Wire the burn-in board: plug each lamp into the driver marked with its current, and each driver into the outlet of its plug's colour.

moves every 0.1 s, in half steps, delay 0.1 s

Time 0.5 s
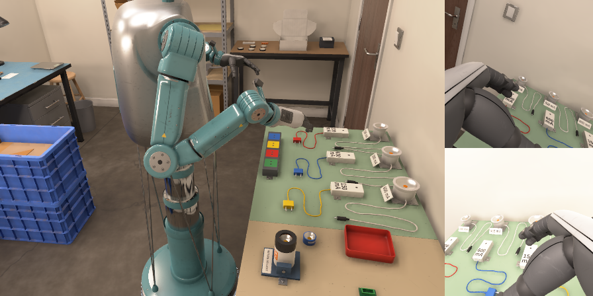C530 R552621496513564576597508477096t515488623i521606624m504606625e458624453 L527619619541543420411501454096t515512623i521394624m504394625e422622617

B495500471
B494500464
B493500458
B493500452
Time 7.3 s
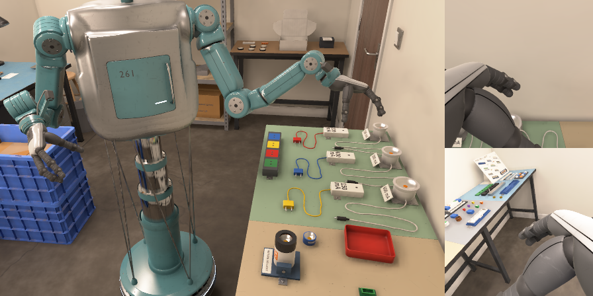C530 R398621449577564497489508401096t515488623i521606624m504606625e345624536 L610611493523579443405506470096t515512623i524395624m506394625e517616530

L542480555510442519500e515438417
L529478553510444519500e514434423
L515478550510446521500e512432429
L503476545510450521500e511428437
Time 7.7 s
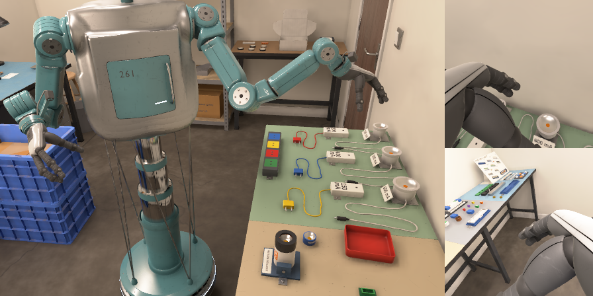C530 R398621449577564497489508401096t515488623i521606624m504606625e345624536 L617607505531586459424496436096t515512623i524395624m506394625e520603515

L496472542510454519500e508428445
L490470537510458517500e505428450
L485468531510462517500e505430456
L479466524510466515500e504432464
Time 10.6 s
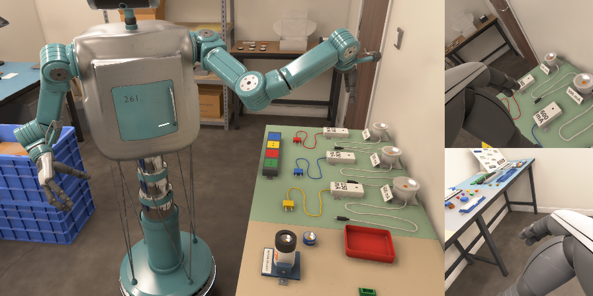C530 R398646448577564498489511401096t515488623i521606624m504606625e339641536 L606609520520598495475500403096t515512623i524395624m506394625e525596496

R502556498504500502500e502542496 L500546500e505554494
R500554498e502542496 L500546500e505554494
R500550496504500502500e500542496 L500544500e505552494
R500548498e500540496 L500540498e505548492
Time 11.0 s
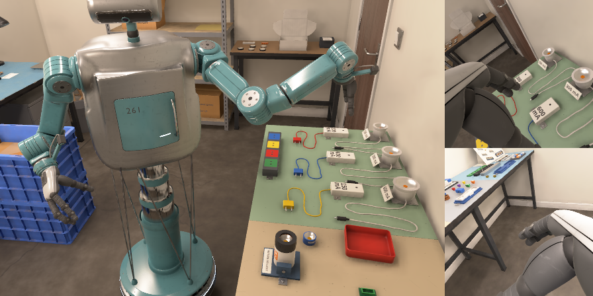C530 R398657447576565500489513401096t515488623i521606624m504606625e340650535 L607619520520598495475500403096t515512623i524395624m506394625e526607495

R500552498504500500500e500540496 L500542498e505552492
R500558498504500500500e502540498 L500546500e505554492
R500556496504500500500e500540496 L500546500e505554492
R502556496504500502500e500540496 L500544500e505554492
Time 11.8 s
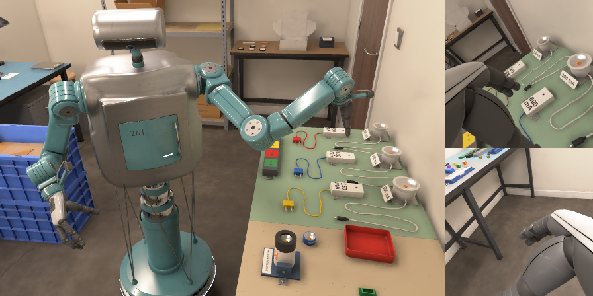C530 R399680446575566503489518402096t515488623i521606624m504606625e340667534 L607637519520598495475500403096t515512623i524395624m506394625e528628491

R500556498504500502500e501540494 L500544500502500500500e507552491
R500558498506500503500e503540494 L500544500e507554491
R500558498506500503500e503540494 L500542500e507552491
R502556498504500500500e503538494 L500542500e509550491
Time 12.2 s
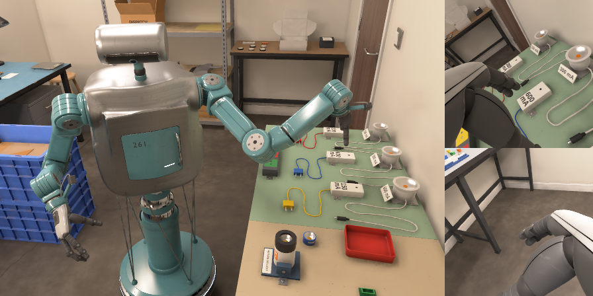C530 R399692446574567506488521403096t515488623i521606624m504606625e340675533 L607646520520598496475501403096t515512623i524395624m506394625e530639489

R502556498504500500500e500538496 L500544500e509552491
R500556498506500503500e501538494 L500542500e509552491
R500554498506500503500e501538492 L500540500e509548491
R500546498504500502500e501536494 L500534502498500500500e511544489
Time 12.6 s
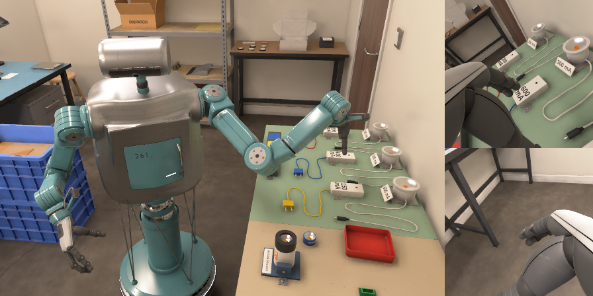C530 R399704446573568508488525404096t515488623i521606624m504606625e341683532 L607655519520598496475501403096t515512623i524395624m506394625e531650487

R500536498504500500500e499534494 L500526502e513538489
R500524500e498522496 L500516502e511526493
R500512500 L500508502
hold
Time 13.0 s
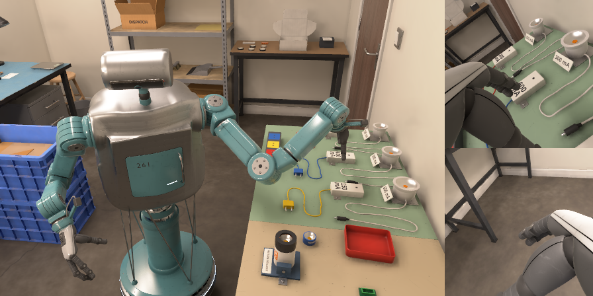C530 R399709445573568509488526404096t515488623i521606624m504606625e340688531 L607658520520598495475500403096t515512623i524395624m506394625e534655486

hold
hold
hold
hold
L506520501502498504500t500497501i500507501m500504500
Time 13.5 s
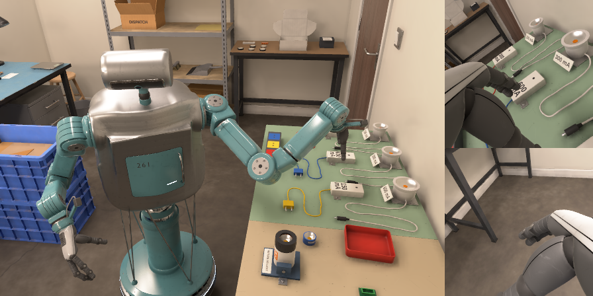C530 R399709446573568509488526404096t515488623i521606624m504606625e341687531 L607659520520598495475500403096t515512623i524395624m506394625e533656486

L512540501503498510500t500491501i500513501m500509500
L520558502504496519500t500489501i500514501m500512500
L522566500505494525500t500489500i500512500m500512500
L520576500506496523500t500489500i500511500m500512500
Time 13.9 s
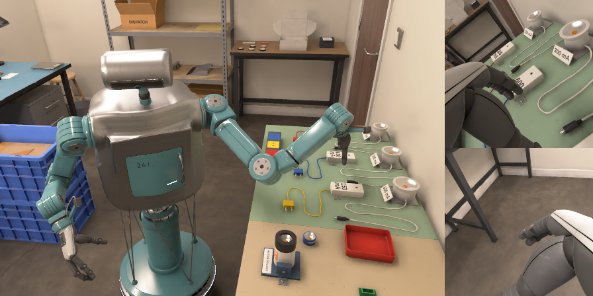C530 R399709446573568509488526404096t515488623i521606624m504606625e341687531 L609667520511599498477500403081t515502624i524408626m506404625e536657489

L518578502504498517500t500488500i500511500m500512500
L514566501501498508500t500487500i500511500m500512500
L508546501t500488500i500505500m500512500
L502524500t500490500i500505500m500505500
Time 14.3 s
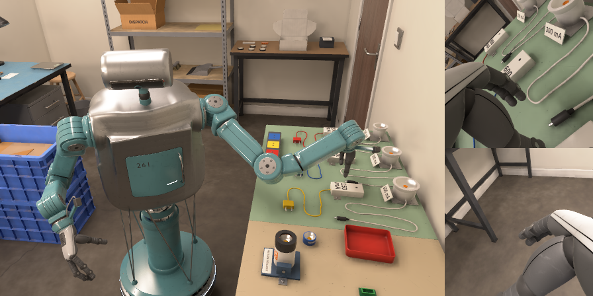C530 R399709446573568509488526404096t515488623i521606624m504606625e341687531 L612682521500600500479500402053t515488624i524422626m506419625e538660492

Lt500497500i500503500m501505500
Lt500497500
Lt500496499i500504499m500504499
Lt501481496i499510498m499510497
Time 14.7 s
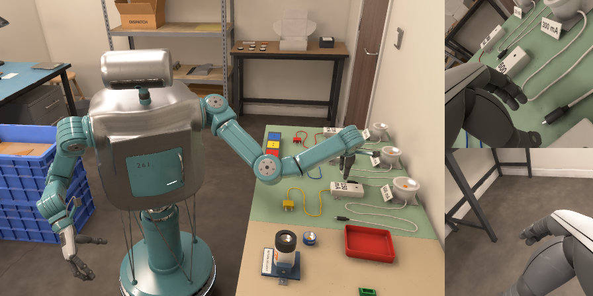C530 R399709446573568509488526404096t515488623i521606624m504606625e341687531 L612684521501600500479500402042t515482624i524425626m507425625e538661492

L504502500t500497500i500506500m500505500
L506504499t500495501m500508501
L508506497t499502502i500502501m500502502
L510506497t500498500i500504500m500504500
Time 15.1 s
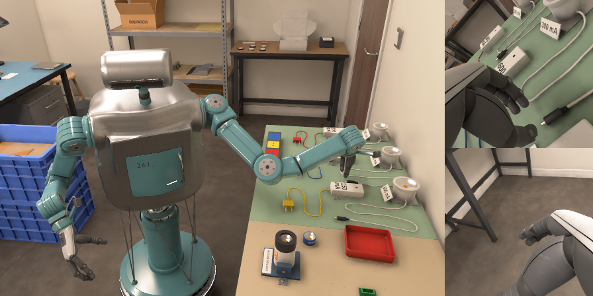C530 R399709446573568509488526404096t515488623i521606624m504606625e341687531 L613684520501600500479500402026t515474624i524432625m506433625e538661493

L510508497i500501500m500501500
L510508497t501483495i499508498m500509497
L508508497t500498500i500502500m500501500
L508506497t501488497i499507498m500506498
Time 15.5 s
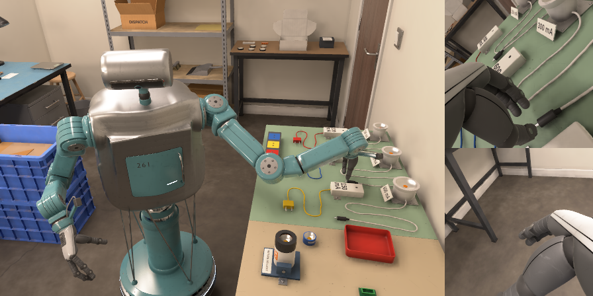C530 R399709446573568509488526404096t515488623i521606624m504606625e341687531 L615686520500600500479500402012t516465622i523438625m506439624e540660494

L508508497500500502500t499508502i501497501m500497501
L510508499t499505502i501498501
L510508499t499507502
L508508497
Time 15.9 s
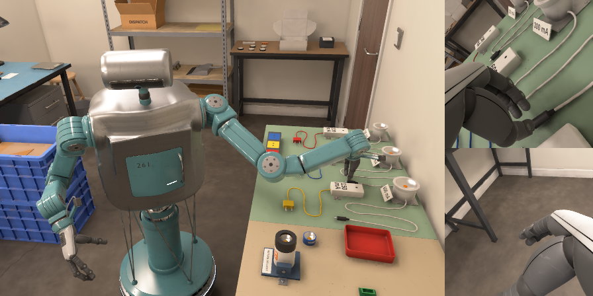C530 R399709446573568509488526404096t515488623i521606624m504606625e341687531 L617687519499600500479500402017t515469624i524437625m506437625e541659495

L508508497
L508508499
L506510499
L506510499
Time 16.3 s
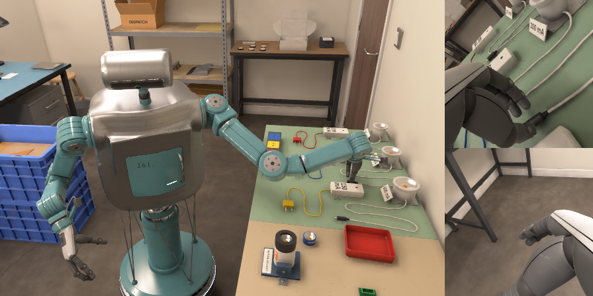C530 R399709446573568509488526404096t515488623i521606624m504606625e341687531 L618689519499600500479500402018t515470624i524436626m506437625e542659496

L506510499
L504510498
L502510498
L500508500
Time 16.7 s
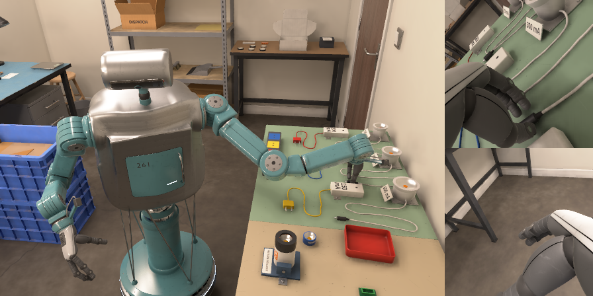C530 R399709446573568509488526404096t515488623i521606624m504606625e341687531 L619691518499600500479500402018t515470624i524436626m506437625e543659496

L500508500
L500508500
L500508500
L500500500
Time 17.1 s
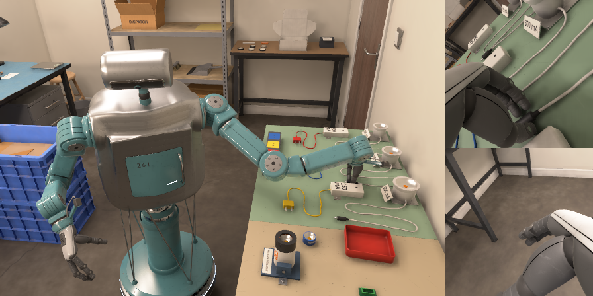C530 R399709446573568509488526404096t515488623i521606624m504606625e341687531 L620692519500600500479500402018t515470624i524437625m506437625e543660496

hold
hold
Li499499500
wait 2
Lt500497500i500504500m500503500
L498502500500502498500t500496500i501505500m500504500
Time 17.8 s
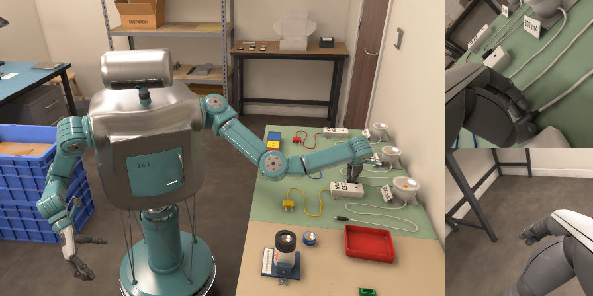C530 R399709446573568509488526404096t515488623i521606624m504606625e341687531 L620692519500600500479500402018t515470624i523436625m506437625e543660496

Li501505500
Lt500496500i500506499m500504500
L500502498t500501500i500506499m500499500
Li500504500
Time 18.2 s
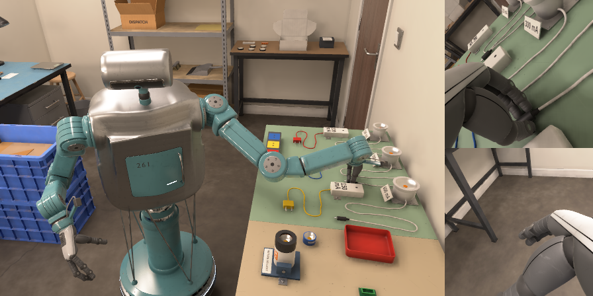C530 R399709446573568509488526404096t515488623i521606624m504606625e341687531 L619692519501600500478500402011t515467624i524442625m506441625e542661496

Lt501492498i499503499m500503499
Lt502482494i498506497m500508497
Lt503475491i497510496m499511496
Lt503478492i498510496
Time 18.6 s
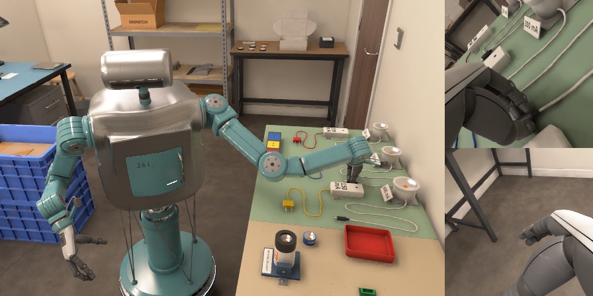C530 R399709446573568509488526404096t515488623i521606624m504606625e341687531 L619692518500600500478500402008t515465624i524443625m507441625e542661496

Li498511496
Lm500510495
hold
L498488502
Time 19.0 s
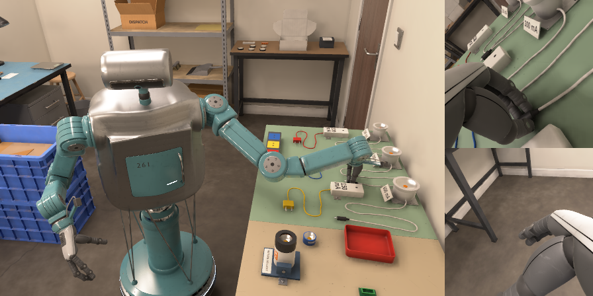C530 R399709446573568509488526404096t515488623i521606624m504606625e341687531 L619692518500600500478500402008t515465624i524443625m506441625e542660496

L496462502
L491430507
L486406515
L483398524
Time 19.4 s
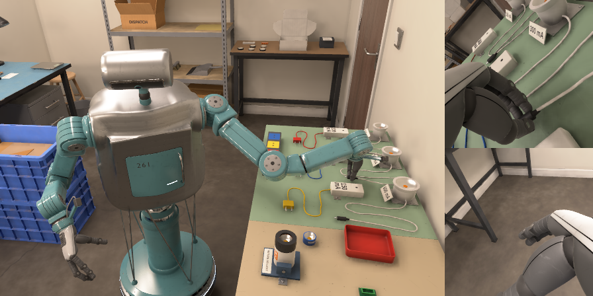C530 R399709446573568509488526404096t515488623i521606624m504606625e341687531 L618682519501600500478500402007t515465624i524443625m507441625e543656494

L484396535500504496500e506456483
L485404549497508490500e498458478
L483414567496512483500e497470486
L483430583494514479500
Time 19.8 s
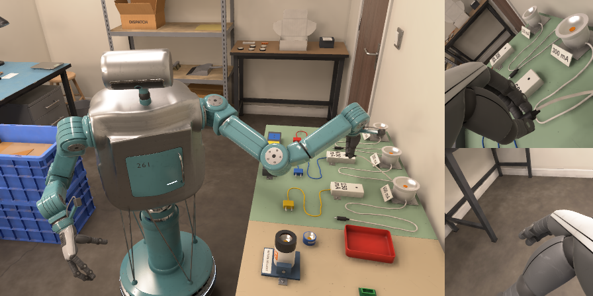C530 R399709445573568510488526404096t515488623i521606624m504606625e341688531 L615662527506600498474500403007t515465624i524443625m507441625e543649491

L486446595494516477500
L489462603494516477500
L492474610492516477500
L494484614492516477500
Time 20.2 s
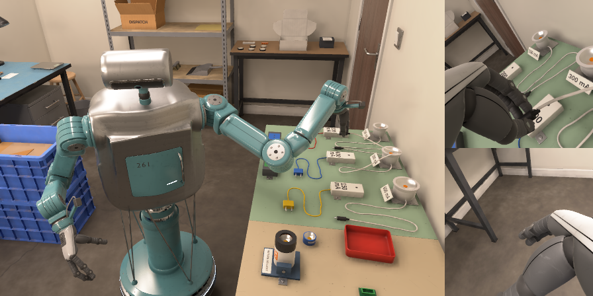C530 R399709445573568510488526404096t515488623i521606624m504606625e341687531 L613651547521597492464500407007t515465624i524443625m507441625e547647495

L494492614492516479500
L496498612492516481500
L496504612490516481500
L498510614490514481500
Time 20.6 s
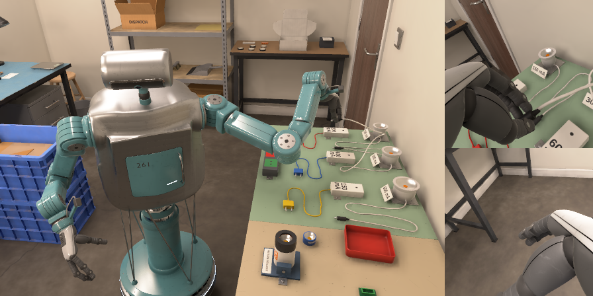C530 R399709446573568510488526404096t515488623i521606624m504606625e341687531 L613650570533592482453500412007t515465624i524443625m507441625e557642506

L500514615490514481500
L502516613490514481500
L504520611488516481500
L506524611486516480500
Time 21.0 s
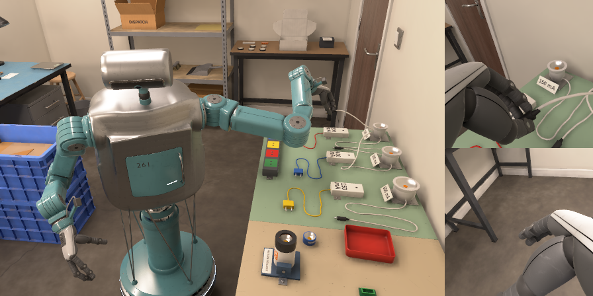C530 R399709446573568510488526404096t515488623i521606624m504606625e341687531 L613652594543585470444500417007t515465624i524443625m507441625e566635526

L510528612486516478500
L517534608484518478500
L525544601480520478500
L537554584482518480500
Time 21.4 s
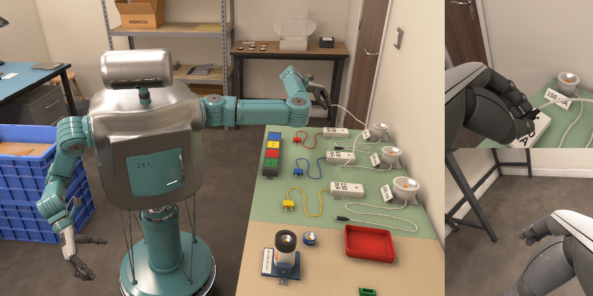C530 R399709446573568510488526404096t515488623i521606624m504606625e341687531 L617658616550574455433500425007t515465624i524443625m507441625e567630554

L552566564486514484500
L557564534493508491500
L549552509
L535532494
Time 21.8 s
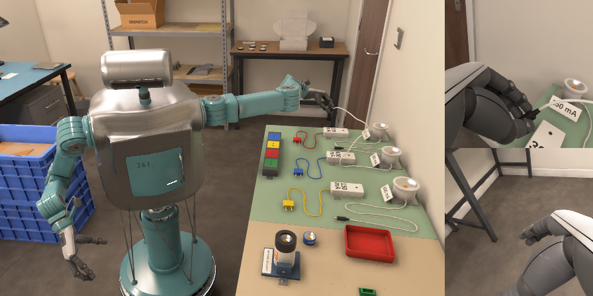C530 R399709446573568510488526404096t515488623i521606624m504606625e341687531 L626670627552564444427500432007t515465624i524443625m507441625e563630572

L517514494500500500500
hold
L500500500
hold
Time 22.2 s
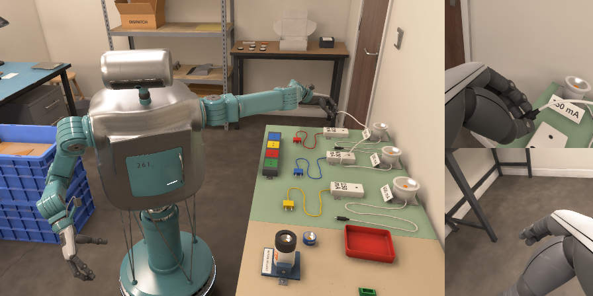C530 R399709446573568509488526404096t515488623i521606624m504606625e341687531 L630673626552564444427500432007t515465624i524443625m507441625e562630572

hold
hold
L500500498
L507502491496498498500
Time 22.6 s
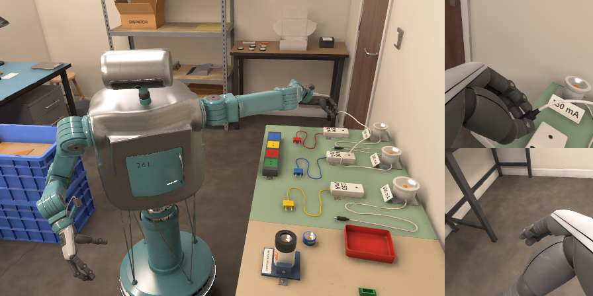C530 R399709446573568509488526404096t515488623i521606624m504606625e341687531 L630673626552564444427500432007t515465624i524443625m507441625e562630572

L514504483491498493500
L518506480483498488500
L516508482478498484500
L514510483474498481500
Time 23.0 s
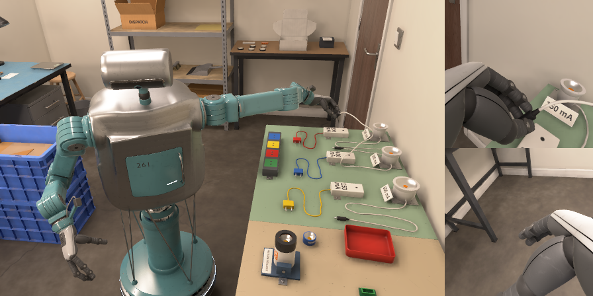C530 R399709446573568510488526404096t515488623i521606624m504606625e341687531 L633674622557556440428499431007t515465624i524443625m507441625e562630572

L512514483472498481500
L514514483474498481500
L511514487474496481500
L511516487474498481500
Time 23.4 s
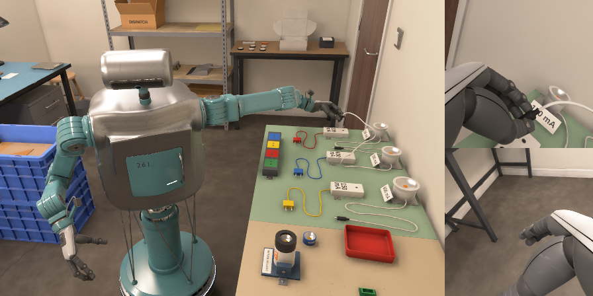C530 R399709446573568510488526404096t515488623i521606624m504606625e341687531 L636676619564535432428495430007t515465624i524443625m507441625e561632576

L509518489474498481500
L509518489474498481500
L509518489474500481500
L507522491483500488500
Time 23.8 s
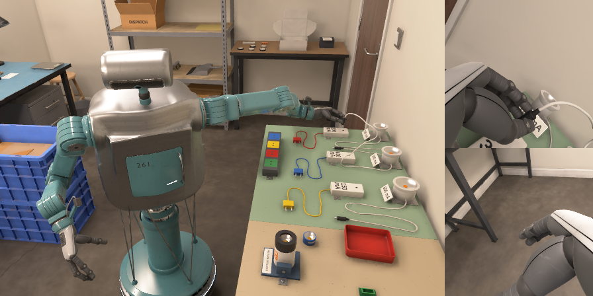C530 R399709446573568510488526404096t515488623i521606624m504606625e341687531 L638678616568512428428492431007t515465624i524443625m507441625e557637582

L505522494492500495500
L502518498
L500514500
L500510500500500500500
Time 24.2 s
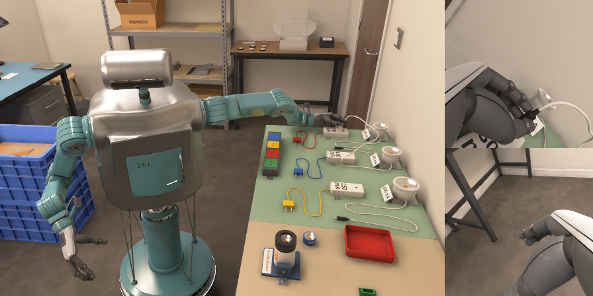C530 R399709446573568510488526404096t515488623i521606624m504606625e341687531 L639682615569505427428491431007t515465624i524443625m507441625e555640585

L500508500
L500506500
L500506500
L500508500
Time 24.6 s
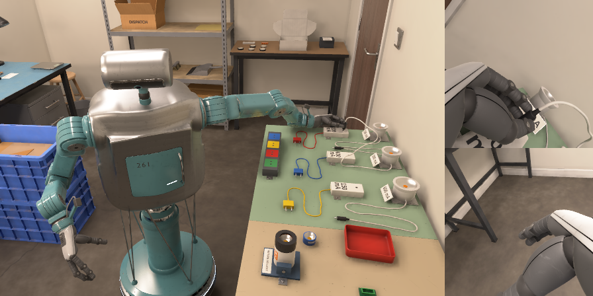C530 R399709446573568510488526404096t515488623i521606624m504606625e341687531 L639683615569505427428491431007t516465624i524443625m507442624e554642586

L500508502500500502500
hold
hold
hold
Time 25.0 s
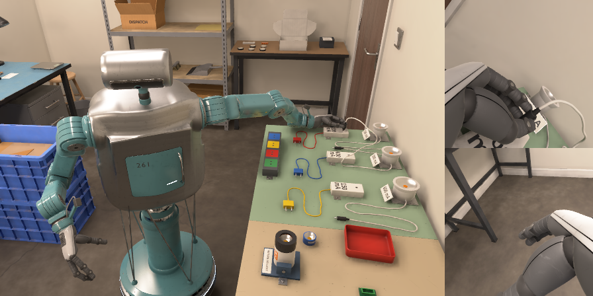C530 R399709446573568510488526404096t515488623i521606624m504606625e341687531 L639684615568505427428490431007t517465624i524443625m507442624e554642586

hold
L498504502
L498506502t500478491
L498506498502500502500
